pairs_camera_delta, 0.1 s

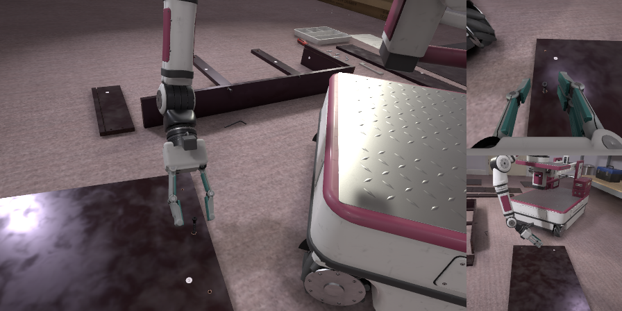R -77 116 593, 19 96 -22, -94 11 -31, 51. Camera 513, 8 -80 -60

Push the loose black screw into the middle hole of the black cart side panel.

position x=+0 y=+0 z=+0 rotation rx=+0.0 ry=+0.1 rz=-0.1 grip=+2
